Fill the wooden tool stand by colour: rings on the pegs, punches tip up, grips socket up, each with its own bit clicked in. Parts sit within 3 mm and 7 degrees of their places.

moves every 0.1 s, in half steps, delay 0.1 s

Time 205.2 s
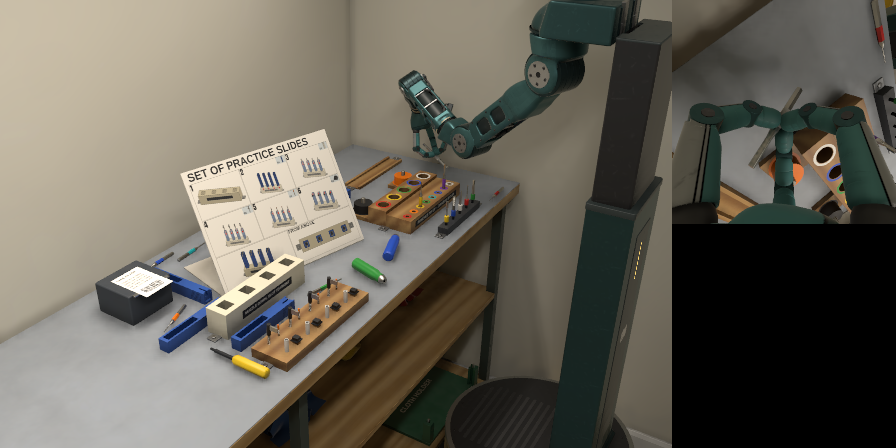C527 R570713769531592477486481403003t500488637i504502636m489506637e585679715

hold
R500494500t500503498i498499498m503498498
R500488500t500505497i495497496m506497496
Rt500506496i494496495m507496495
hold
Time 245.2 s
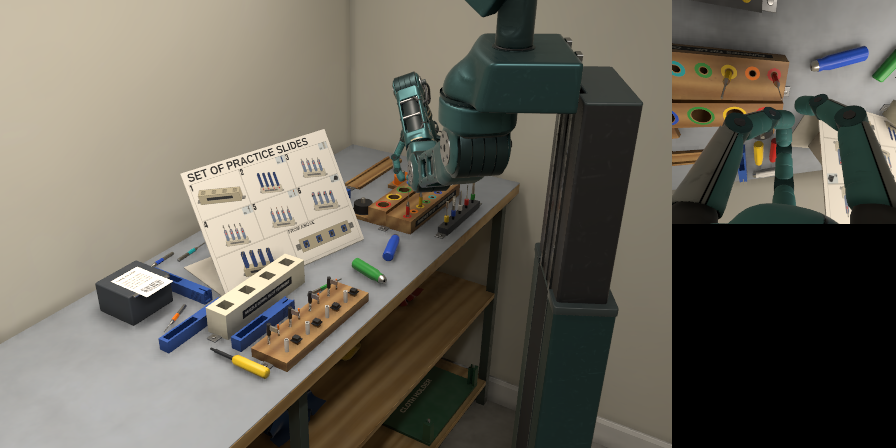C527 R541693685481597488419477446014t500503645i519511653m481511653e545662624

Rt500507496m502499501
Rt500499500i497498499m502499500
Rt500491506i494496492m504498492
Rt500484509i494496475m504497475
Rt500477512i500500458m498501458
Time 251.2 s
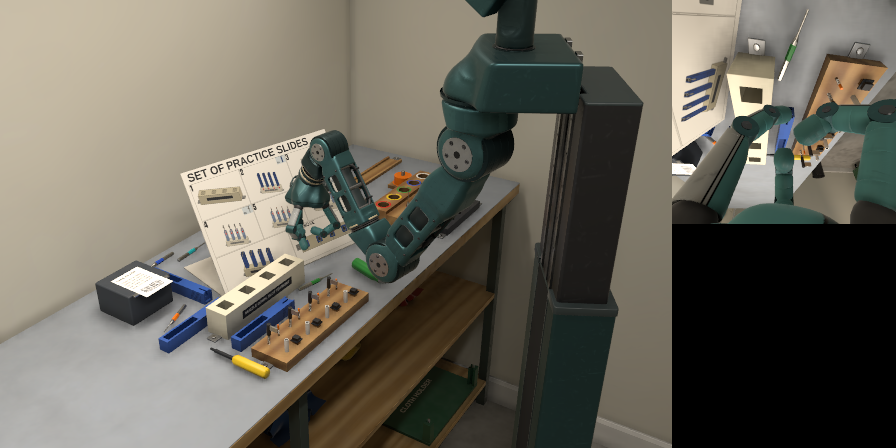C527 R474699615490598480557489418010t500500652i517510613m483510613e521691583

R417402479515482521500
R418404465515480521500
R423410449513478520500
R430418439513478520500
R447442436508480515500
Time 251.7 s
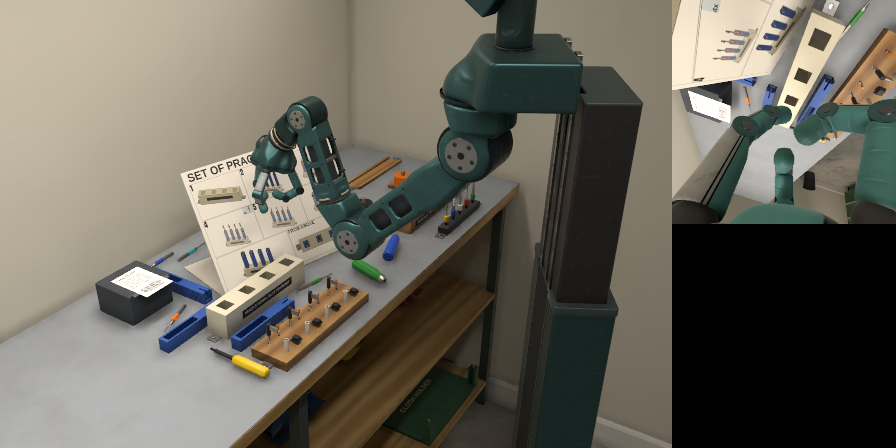C527 R453674609476597491569511429010t500500652i517510613m483510613e504679585

R466466443506484510500
R484488467
R495496488
hold
hold
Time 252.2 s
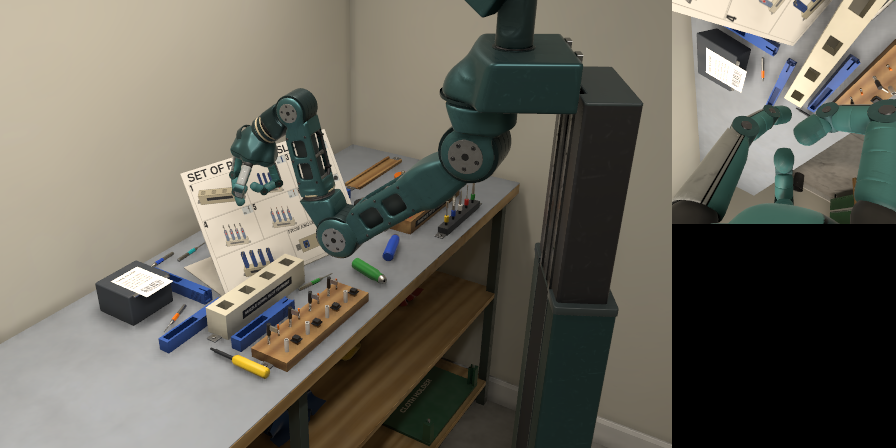C527 R444665598469595493576520438010t500500652i517510613m483510613e497675580

hold
R500502500
hold
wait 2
R502500501t500494501
Rt500486503
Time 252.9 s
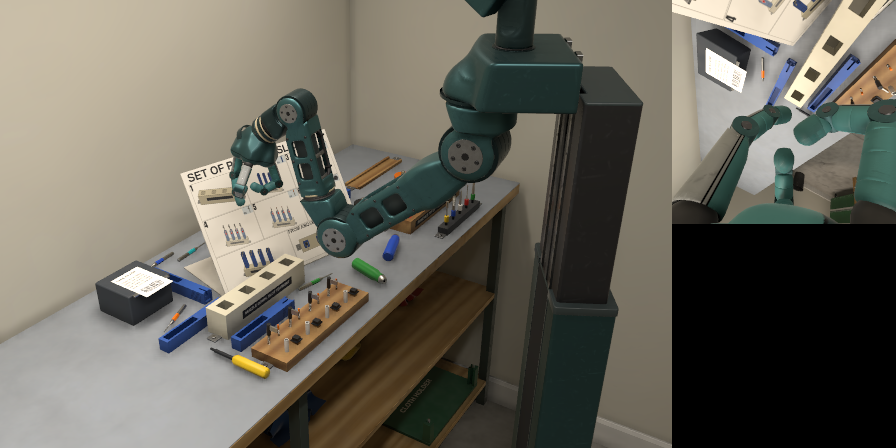C527 R444665598469595493576520438010t500500652i517510613m483510613e497675580

Rt500486503
Rt500486502
Rt500473506
Rt500465506
Rt500465503
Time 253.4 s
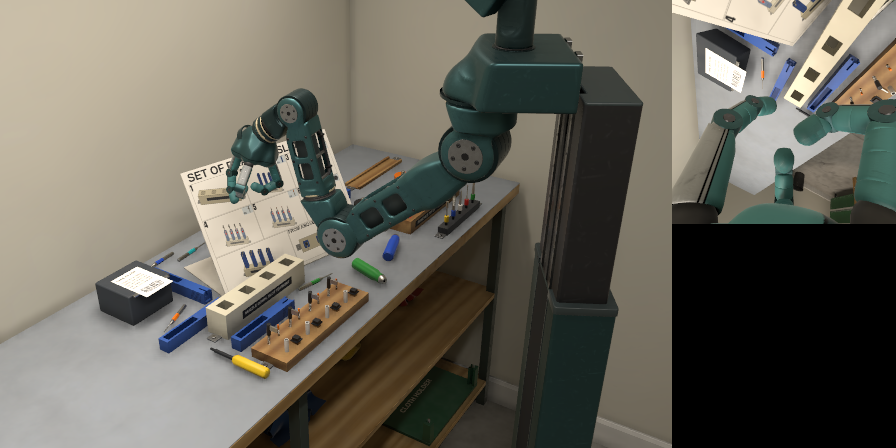C527 R445665598469595493576520438025t500477657i517510613m483510613e497676580

Rt500471499
Rt500475496
Rt500478494
Rt500481493
hold
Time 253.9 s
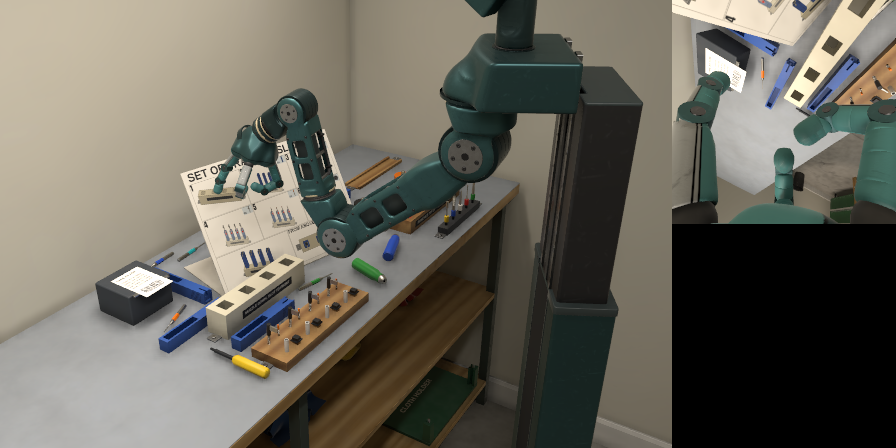C527 R445665598469595493576520438058t500428657i517510613m483510613e497676580

hold
B500500505
B500500513
B500500523
R499500498 B500500533
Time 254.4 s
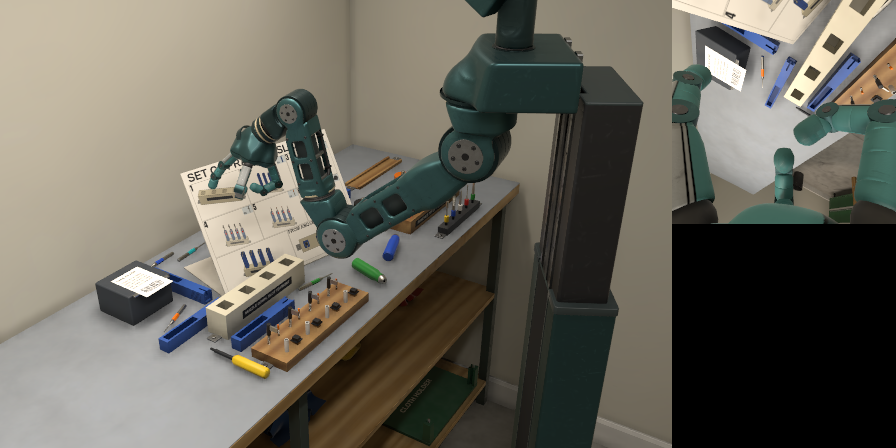C527 R444665597469595492576520439065t500416652i517510613m483510613e497676579

B500500542
R499500498 B500500550
R499500498500498500500 B500500558
B500500565
B500500571
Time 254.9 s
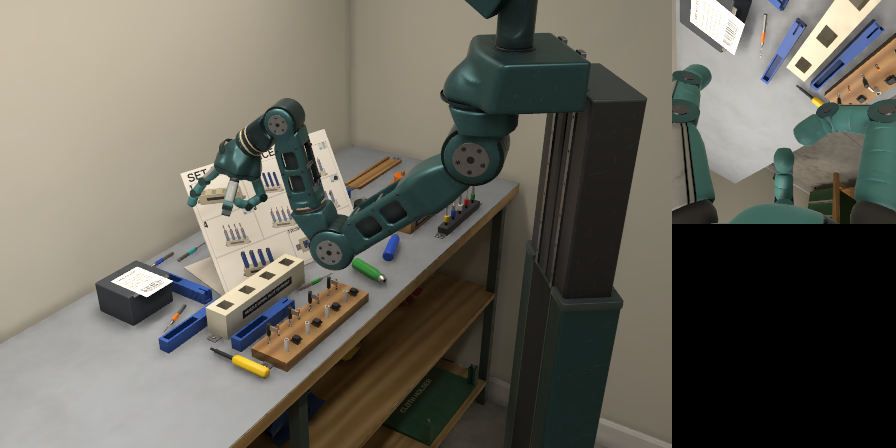C527 R438666576471595487585520451066t500416652i517510613m483510613e493676567

B500500576
R501500498 B500500580
B500500584
B500500586
B500500587
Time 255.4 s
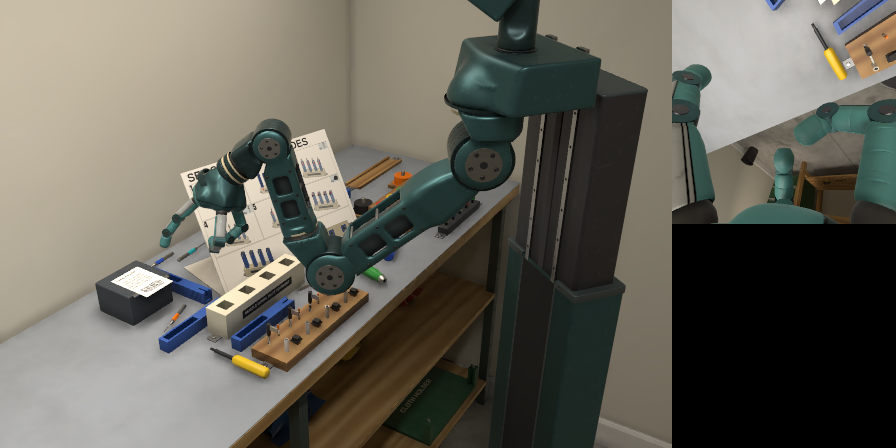C527 R436666537476595480595520477066t500416652i517510613m483510613e491676544

B500500587
B500500586
B500500583
B500500580
B500500576
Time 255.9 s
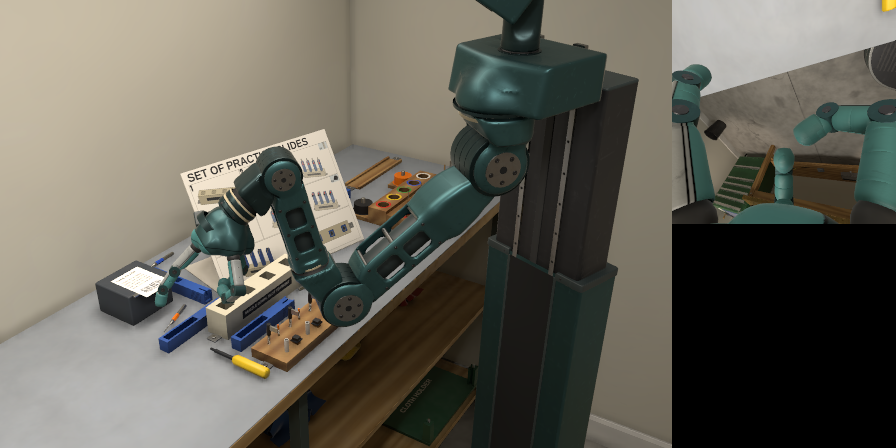C527 R446666496483595474598520507066t500416652i517510613m483510613e497676519

B500500570
B500500563
B500500556
R499500502 B500500548
B500500540
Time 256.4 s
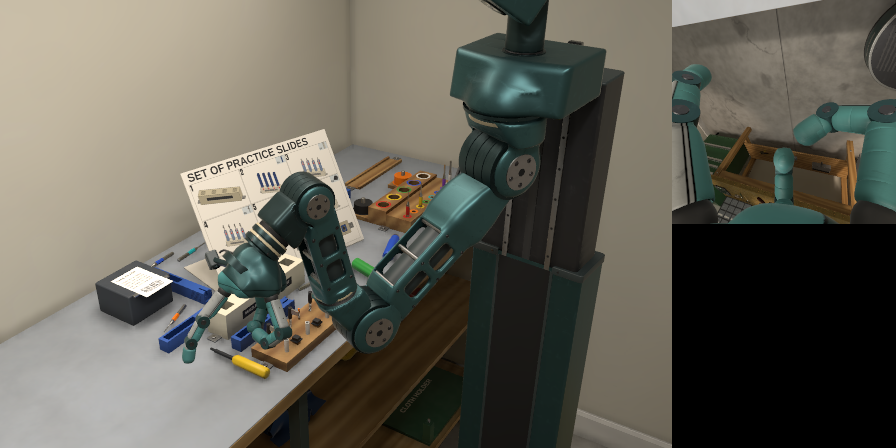C527 R462666466490595470593520530066t500416652i517510613m483510613e506676501

B500500531
R499498502 B500500521
B500500511
R497500503
hold
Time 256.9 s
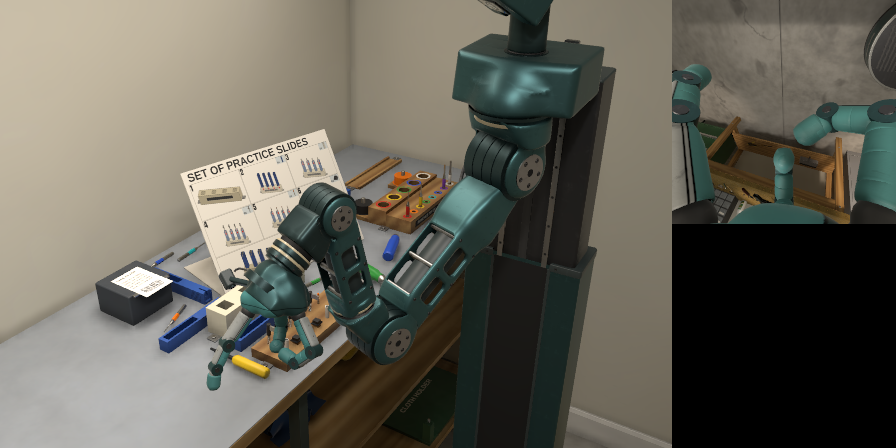C527 R471665456493595469590520539066t500416652i517510613m483510613e511675494

hold
hold
hold
B501500500
B507500499
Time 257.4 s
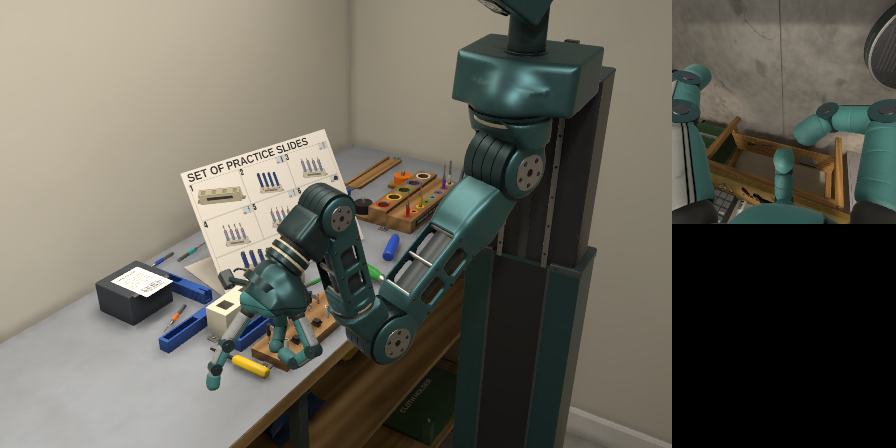C527 R471666456493595469590520539066t500416652i517510613m483510613e511676495

B519500498
B534500496
B547500495
B556500493
B563500492
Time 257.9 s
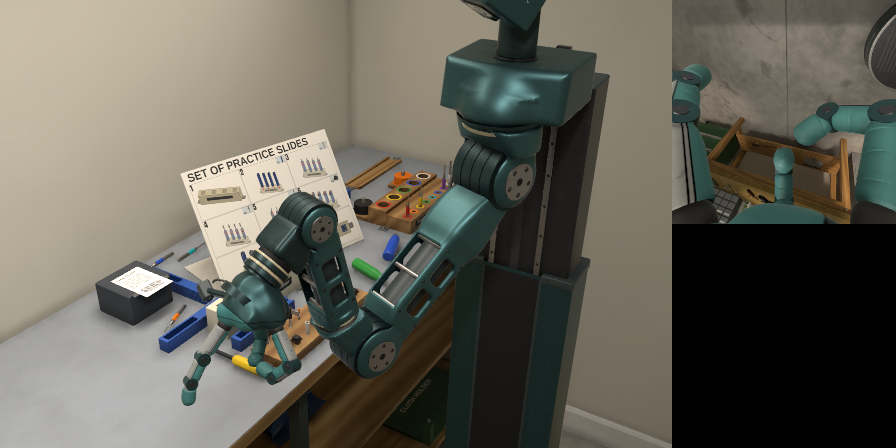C527 R462665445492595469590520538066t500416652i517510613m483510613e504676485

B566499492
B565499492
B561499493
B553500495
B544500496
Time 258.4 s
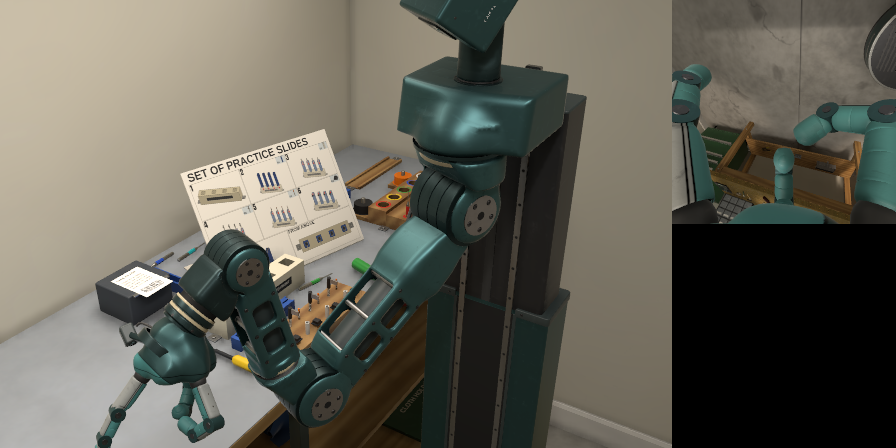C527 R440666421492595470591520536066t500416652i517510613m483510613e484676460

B530500497
B516500497
B505500497
B500500493
B499500487
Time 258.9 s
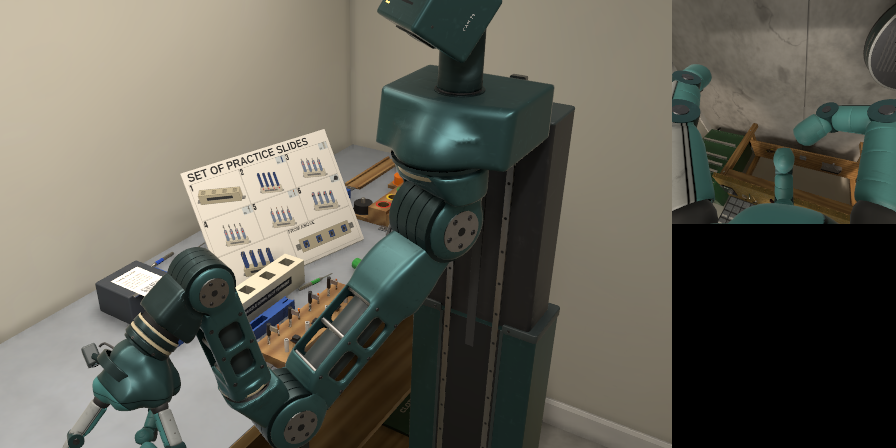C527 R433666413491595470592519535066t500416652i517510613m483510613e475676450

B499500479
R496502499 B500500472
B500500465
B501500458
B500500452
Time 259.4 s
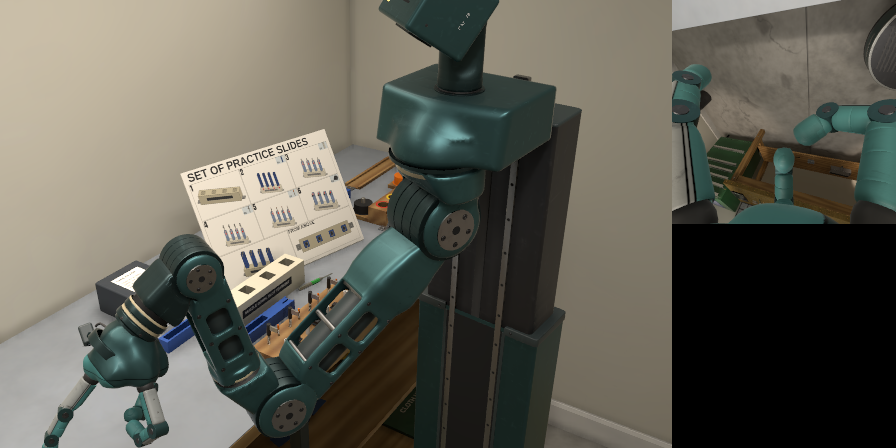C527 R425666424488595471594520526066t500416652i517510613m483510613e472676455

B500500446
B500500441
R499500502 B500500435
B500500431
R499500502 B500500426
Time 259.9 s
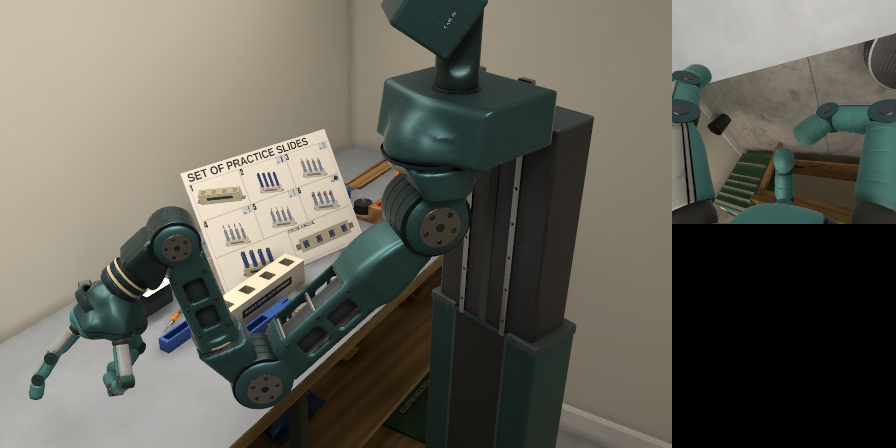C527 R412666449483595474598520506066t500416652i517510613m483510613e464676470

B500500423
B500500419
B500500416
B500500413
B500500412
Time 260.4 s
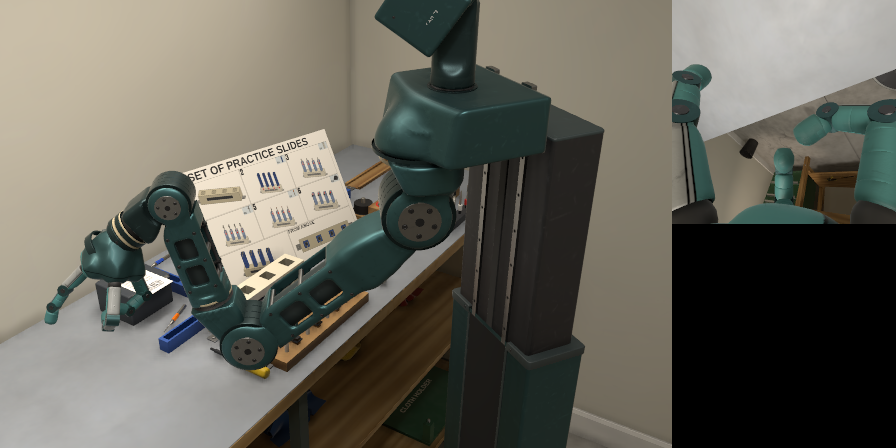C527 R403666488476595479596520478066t500416652i517510613m483510613e459676493

B500500410
B500500409
B500500410
B500500411
B500500412
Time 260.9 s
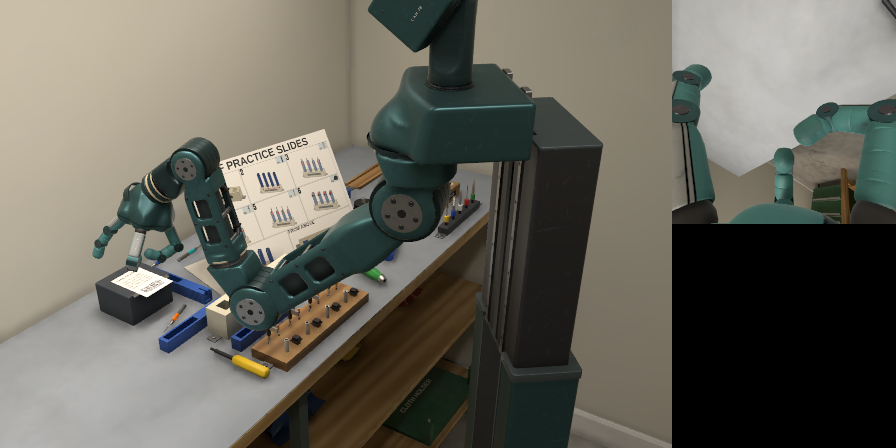C527 R406666532471595488584520449066t500416652i517510613m483510613e461676519

R500500500 B500500413
B500500416
B500500418
B500500421
B500500426
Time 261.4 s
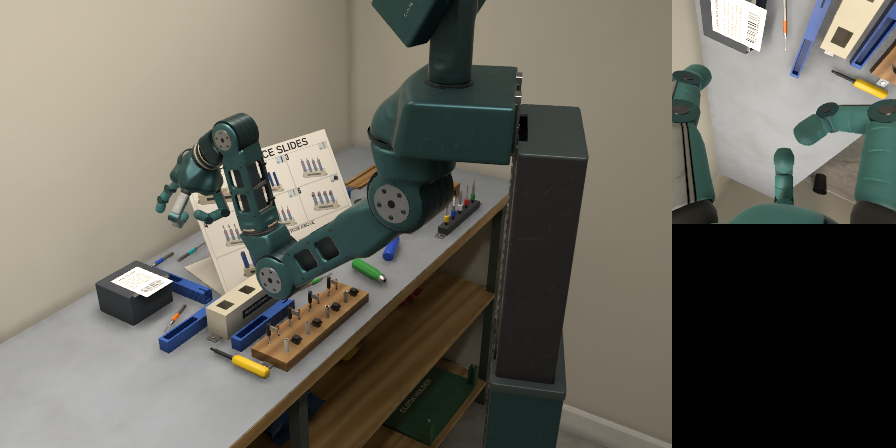C527 R422666572468595497565520427066t500416652i517510613m483510613e470676543

B500500431
B500500436
B500500440
B500500446
B500500452
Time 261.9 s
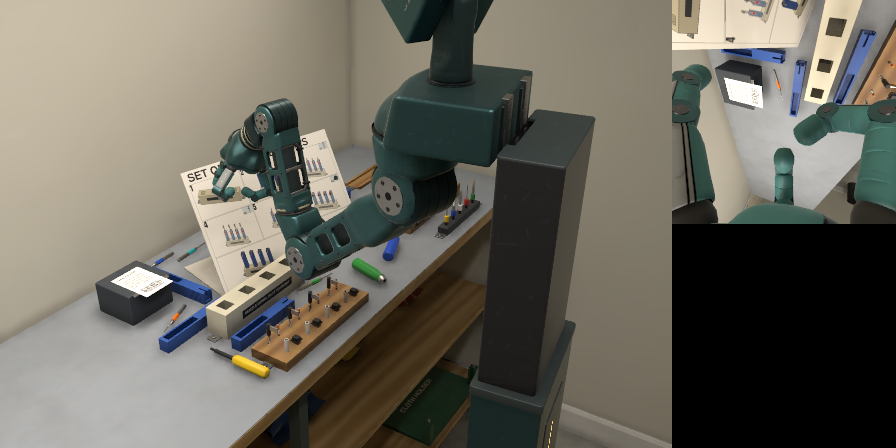C527 R442666598469595505546520413066t500416652i517510613m483510613e482676559

R499500498 B500500459
B500500465
B500500472
B500500479
B500500486
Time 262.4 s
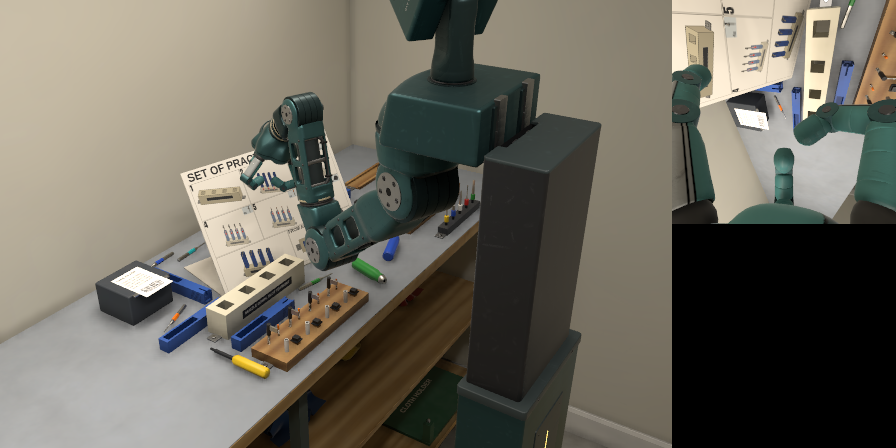C527 R455666610470595509534520408066t500416652i517510613m483510613e491676567

R498500499 B500500493
B506500498
B517500500
B526500500
B525500500
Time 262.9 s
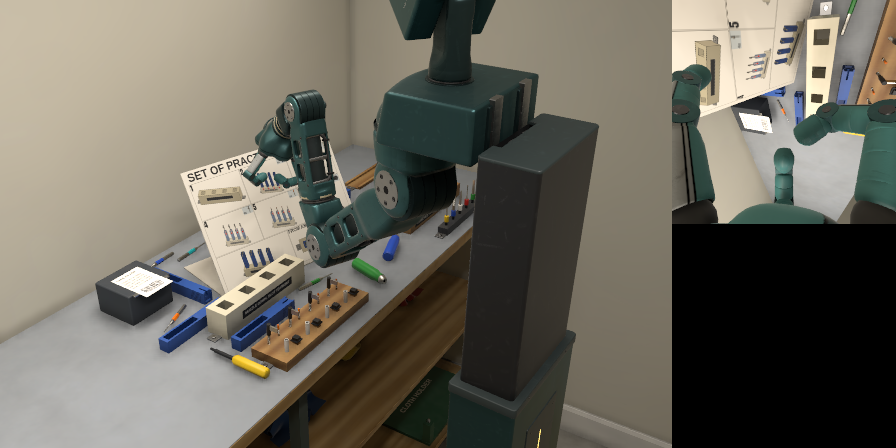C527 R455665613469595510532520408066t500416652i517510613m483510613e491676570

R493504504
hold
hold
hold
hold
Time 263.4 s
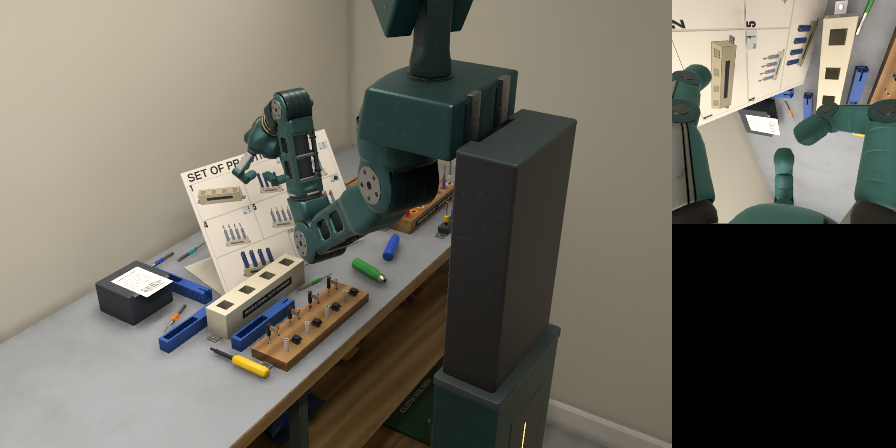C527 R451665616470595510532520408066t500416652i517510613m483510613e486676574

hold
hold
hold
hold
R480504482492502506500
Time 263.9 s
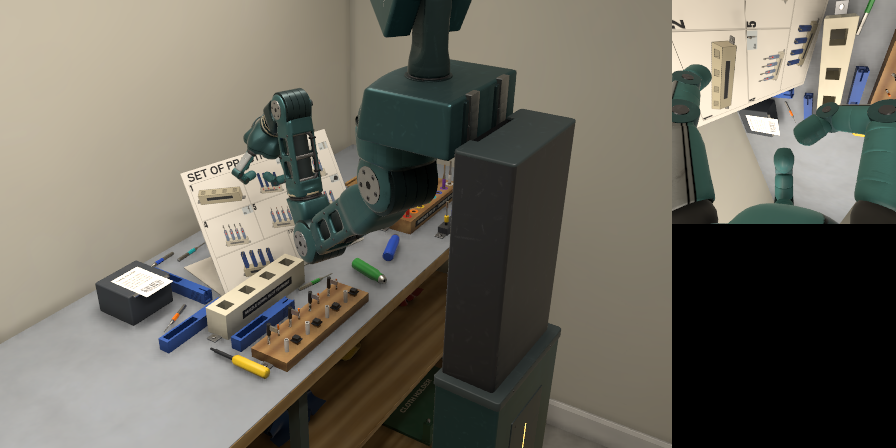C527 R450666617470595509533520407066t500416652i517510613m483510613e486676573

R449516467482506512500
R424530446472510517500
R416534429467512520500
R417538417463514521500
R423544412462514518500
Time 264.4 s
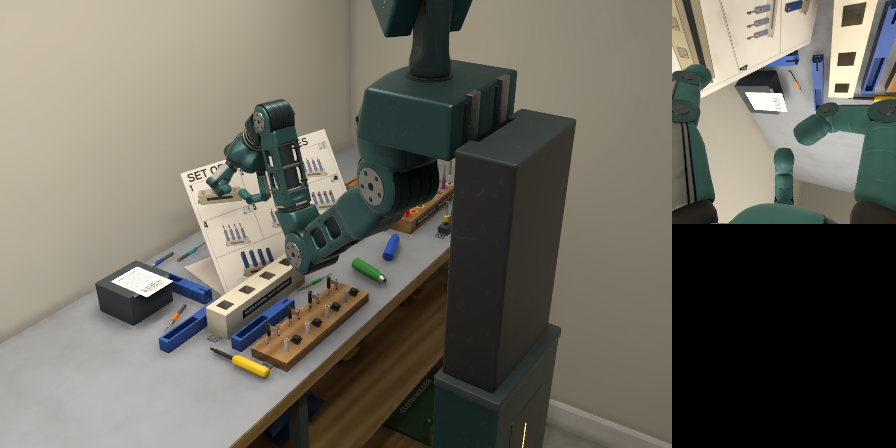C527 R434671604458591493524504403066t500416652i517510613m483510613e482678568

R429556412458516511500
R434566417456516502500
R440580425454518493500
R444590433454518485500
R444592449457518482500
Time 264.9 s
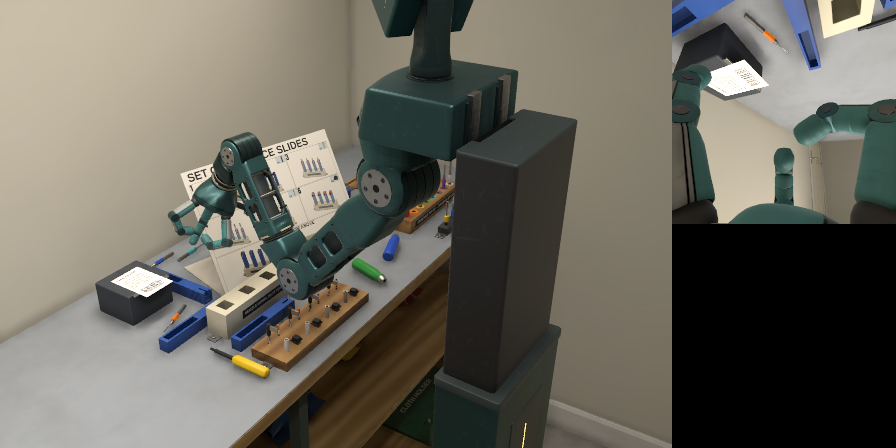C527 R417688582452581467509468406066t500416652i517510613m483510613e478685556

R443586467466516482500
R449564490478512488500
R457540505490506493500
R475518510
hold
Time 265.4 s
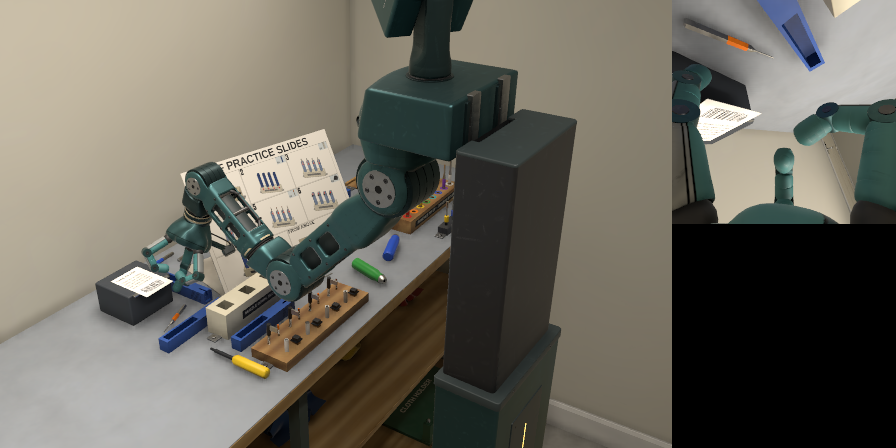C527 R404705577457578454495447415066t500416652i517510613m483510613e474683553

hold
hold
hold
hold
R499518502
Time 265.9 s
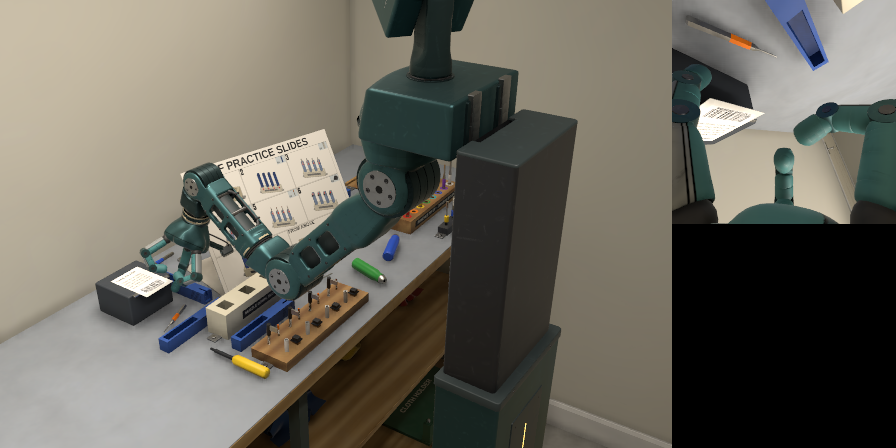C527 R404705577457578454495447415066t500416652i517510613m483510613e473683553

R499536504498500499500
R501544502
R499538502
R500530500
R502520501
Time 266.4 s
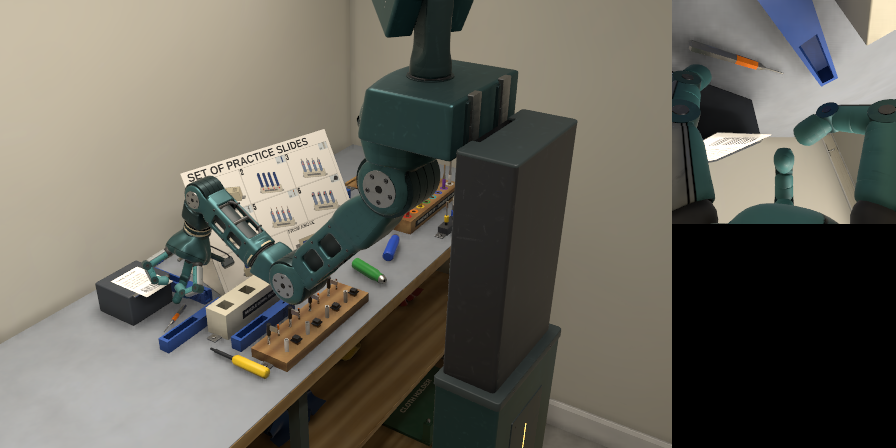C527 R404713577458578453495447416066t500416652i517510613m483510613e475684552

R513510497
R524504496
R527500493
R525498492
R511490497t500502500
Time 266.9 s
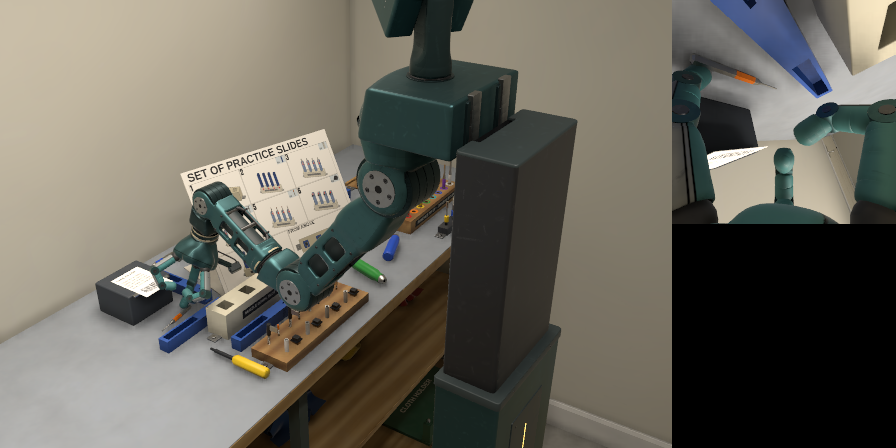C527 R408715576457578454495447415066t500416652i517510613m483510613e478687550

R500478500t500501500
R495466503t500499500
R498460501
R500472500
hold
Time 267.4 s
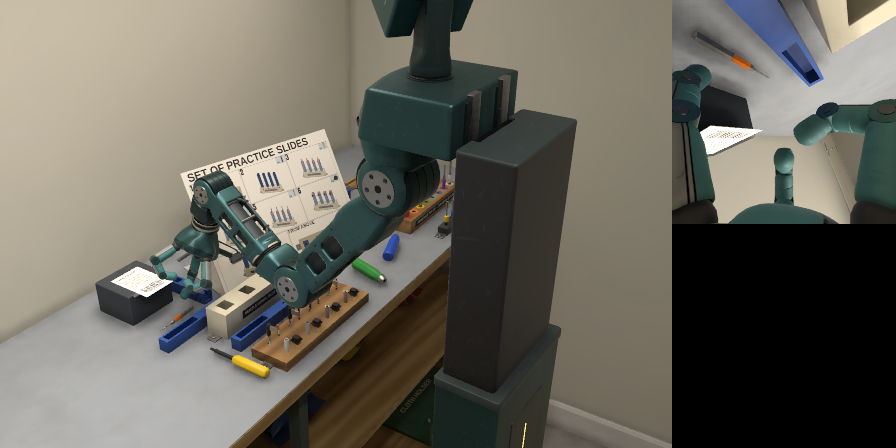C527 R408708576457578454495447415066t500416652i517510613m483510613e477686552

R500498500
hold
hold
hold
R501500498512502493500
R501498496523504484500
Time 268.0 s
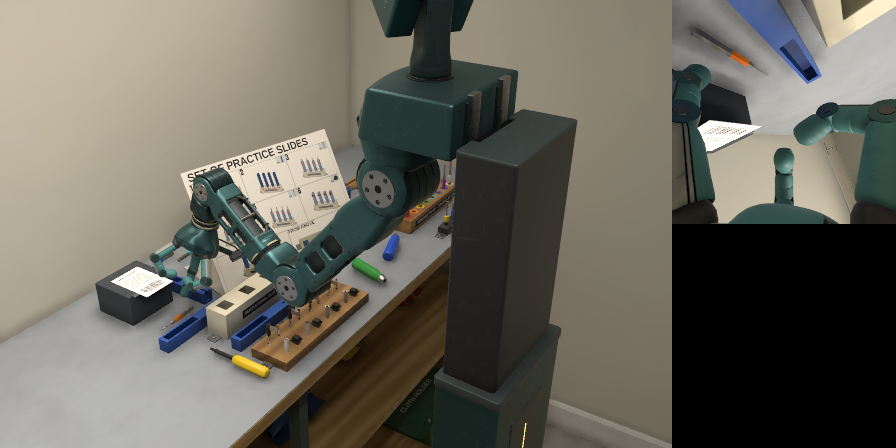C527 R409708576457578454495447416066t500415652i517510613m483510613e477686552

R502498494531506479500
R500498494531506479500
R502498494531506479500
R502498494529506479500
R501498496529504479500
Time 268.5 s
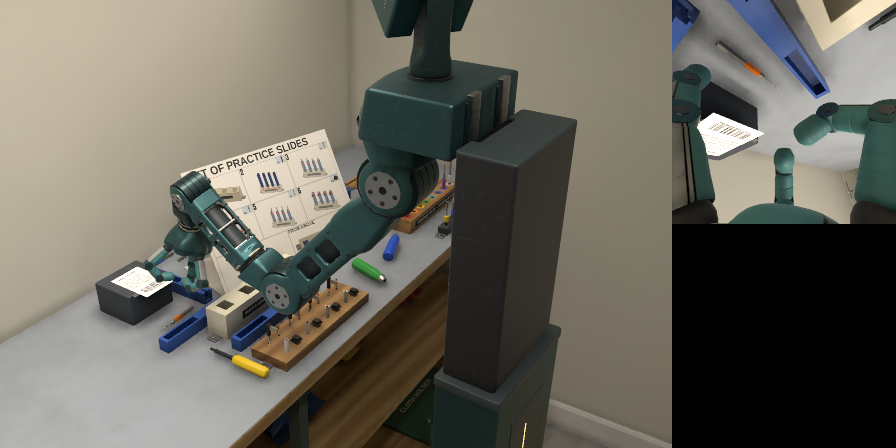C527 R409708576471593479483473405066t500415652i517510613m483510613e472685545

R501504496528504481500
R501528496518502486500
R501556496
R500566500
R500562500
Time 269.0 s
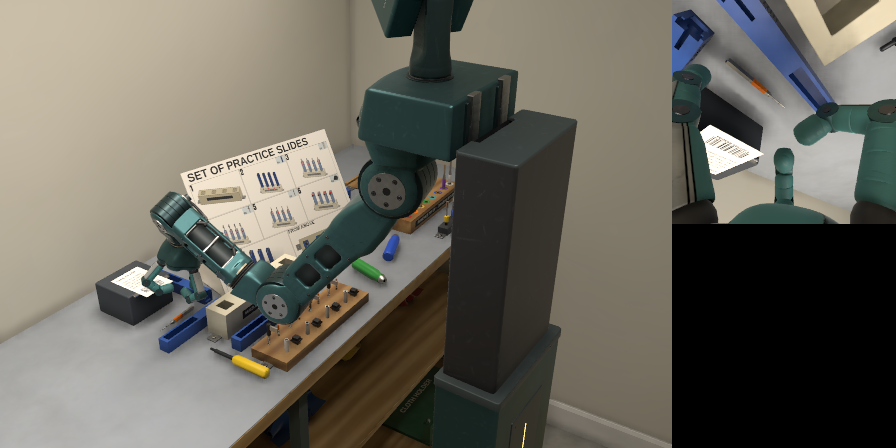C527 R410715575482598494479490403066t500416652i517510613m483510613e470686539

R502548501
R499534498
R490516485
R481506470
R477500463
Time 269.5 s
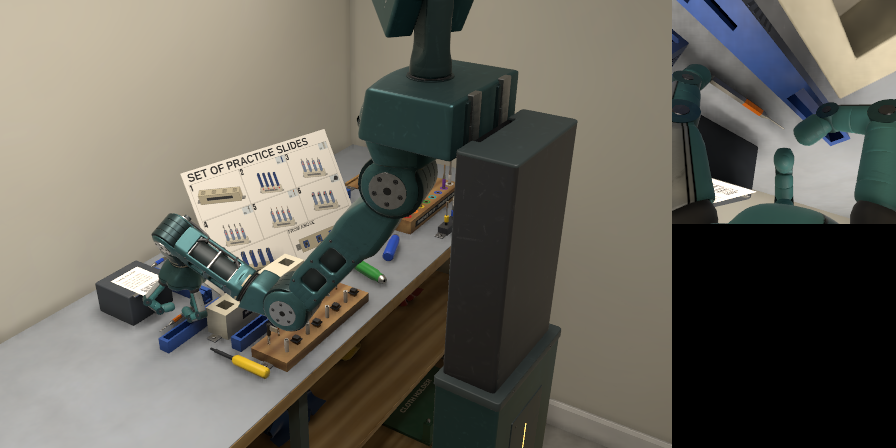C527 R409724574482598494479490403066t500415652i517510613m483510613e473689537

R479498465
R480498467
R479500469
R479500469
R480500467
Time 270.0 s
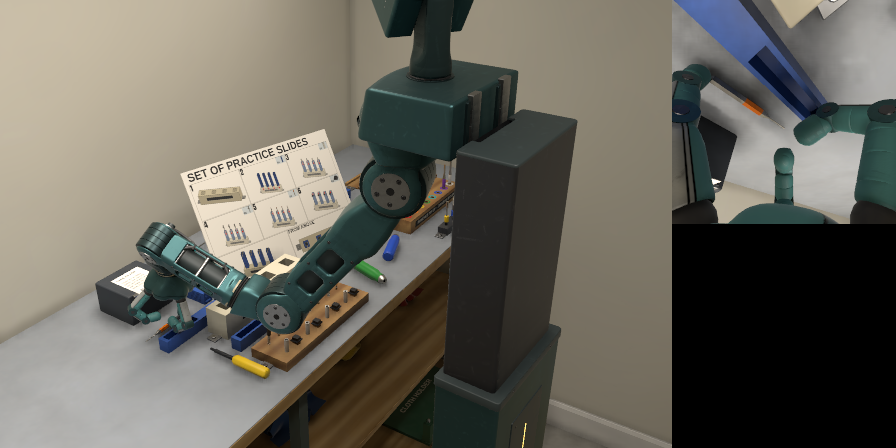C527 R403724565482598494479490403066t500415652i517510613m483510613e470688533

R482500468
R480500467
R479500469
R483498470
R492488485
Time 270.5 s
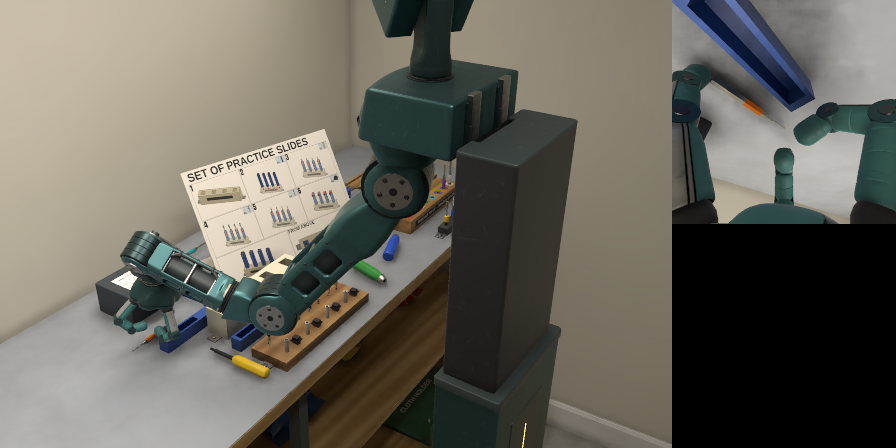C527 R398724557482598494479490403066t500415652i517510613m483510613e466686530

R499476498
R501456504
R501444502
R500458500
hold
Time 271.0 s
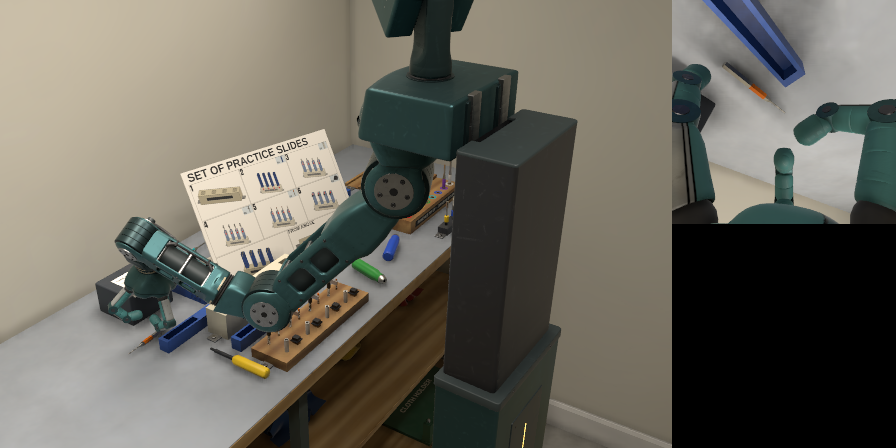C527 R398715556482598494479490403066t500415652i517510613m483510613e464684530

hold
hold
R516494494499504504500
R532486490499508512500
R532472490501514527500
